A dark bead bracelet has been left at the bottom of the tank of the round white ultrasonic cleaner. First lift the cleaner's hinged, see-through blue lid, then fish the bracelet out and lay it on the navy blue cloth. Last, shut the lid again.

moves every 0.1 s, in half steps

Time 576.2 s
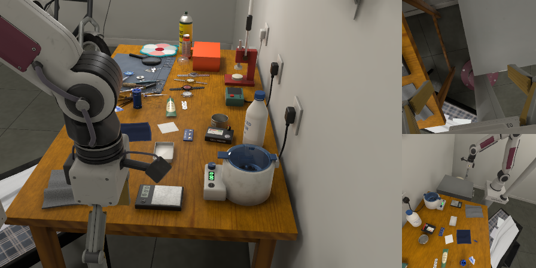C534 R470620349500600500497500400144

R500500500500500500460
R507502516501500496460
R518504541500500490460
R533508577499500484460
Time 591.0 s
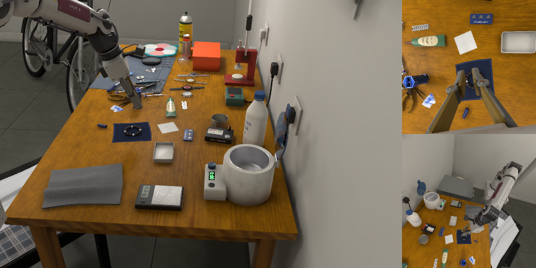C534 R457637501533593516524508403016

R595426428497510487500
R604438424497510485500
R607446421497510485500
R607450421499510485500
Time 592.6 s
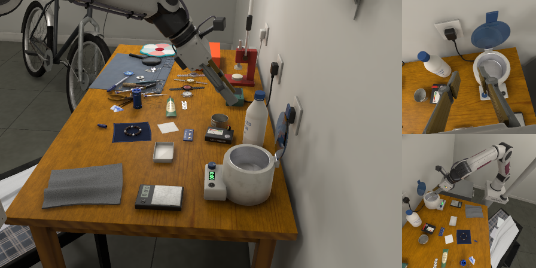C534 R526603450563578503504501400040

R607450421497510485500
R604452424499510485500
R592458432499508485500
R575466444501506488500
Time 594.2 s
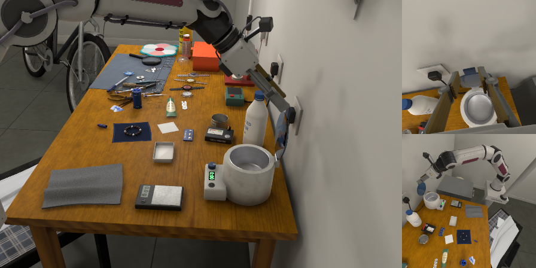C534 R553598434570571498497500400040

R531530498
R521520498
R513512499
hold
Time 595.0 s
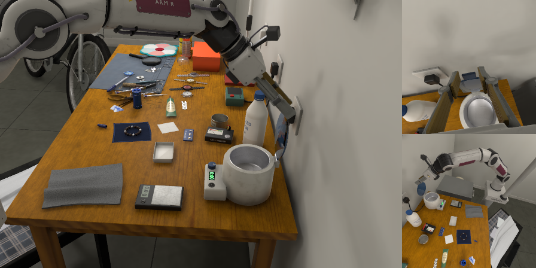C534 R556601434571571498497500400039

hold
hold
hold
hold
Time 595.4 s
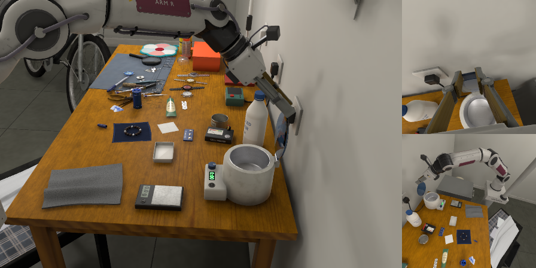C534 R556601434571571498497500400027

R484502501500500500496
R457504501500500502500
R423512504
R399524505501500506500
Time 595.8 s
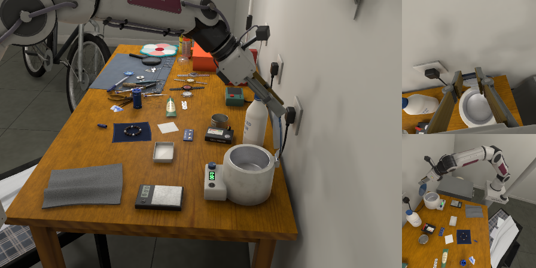C534 R549602435571571498497500400028

R384544506500500508500
R382562506
R390582505500500508500
R403598504500500508500
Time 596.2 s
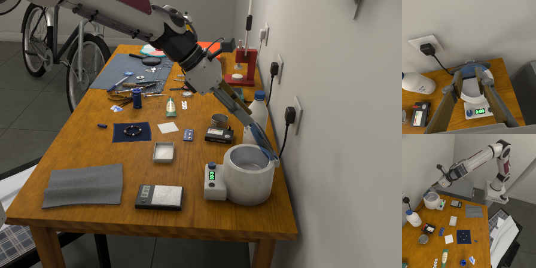C534 R531611435569573498497500400028

R420610503500500508500
R436618503500500508500
R455614501500500508500
R471598500
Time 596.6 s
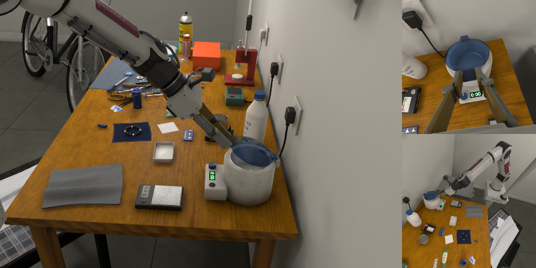C534 R521629436566575498497500400028

R484572499
R492544500499500504500
R496522499
R498510500
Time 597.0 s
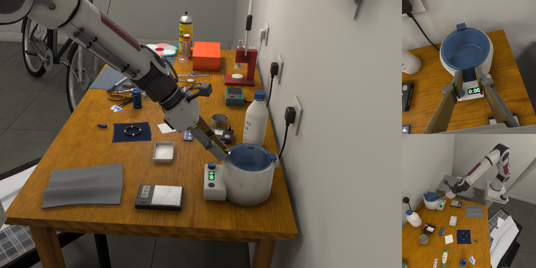C534 R519637436565576498497500400028

R500504500
R500504500
R500504500
R500506500
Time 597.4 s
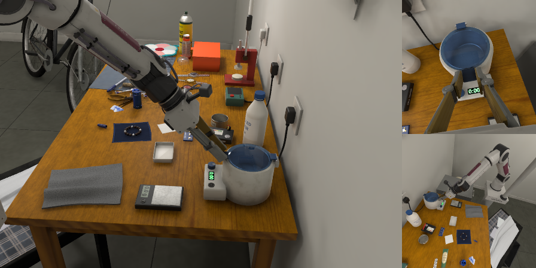C534 R519637436565576498497500400027

hold
R500508500
R500510500
hold
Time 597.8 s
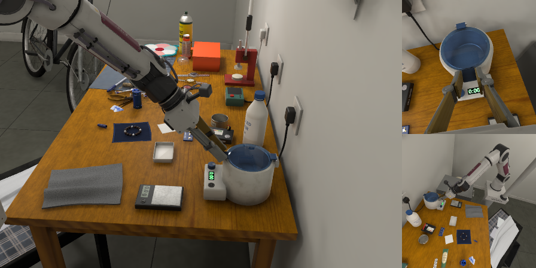C534 R519637436565576498497500400027

hold
hold
R500500500500500500500
hold
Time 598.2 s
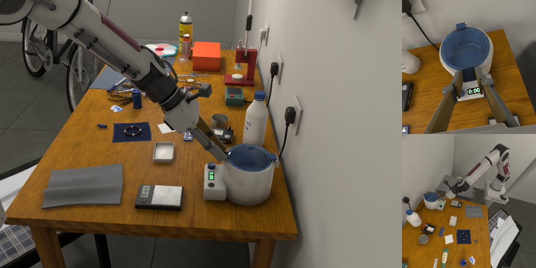C534 R519637436565576498497500400027

hold
hold
hold
hold
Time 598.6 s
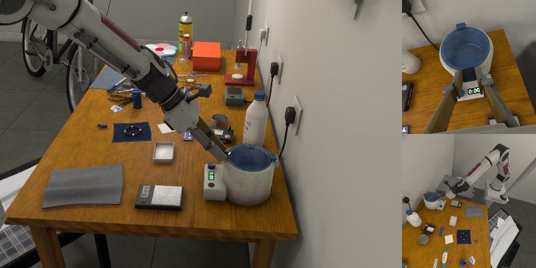C534 R519637436565576498497500400027

hold
hold
R500500500500500500517
hold
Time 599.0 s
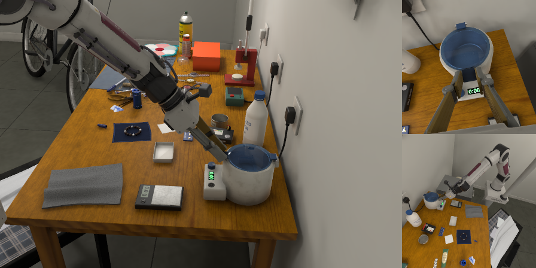C534 R519637436565576498497500400027

hold
hold
hold
hold
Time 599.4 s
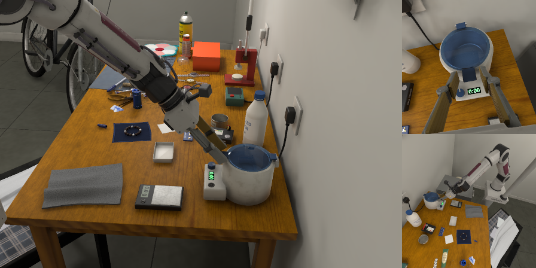C534 R519637436565576498497500400045

R496496499
R484478501500500502500
R465456503
R446426503
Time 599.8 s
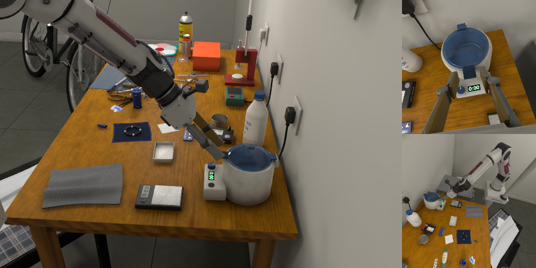C534 R516633436564576498497500400045

R434410502
R438412503
R451430502
R469458500
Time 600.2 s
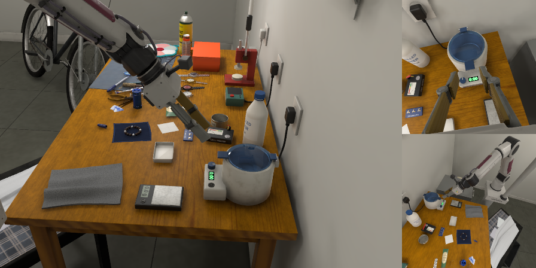C534 R507620436565576498497500400045

hold
hold
R500498500
hold
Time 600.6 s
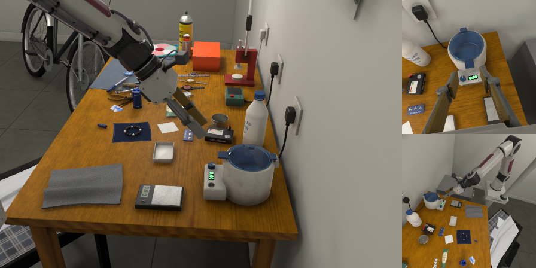C534 R506618436564577498497500400045

hold
hold
R500500500
hold
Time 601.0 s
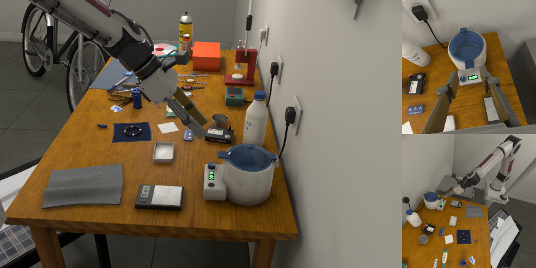C534 R506618436564577498497500400045

hold
hold
hold
hold
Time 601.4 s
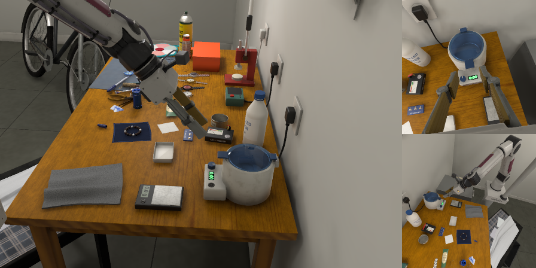C534 R506618436564577498497500400045

hold
hold
hold
hold
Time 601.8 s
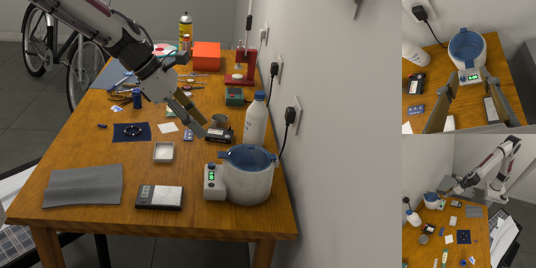C534 R506618436564577498497500400045

done
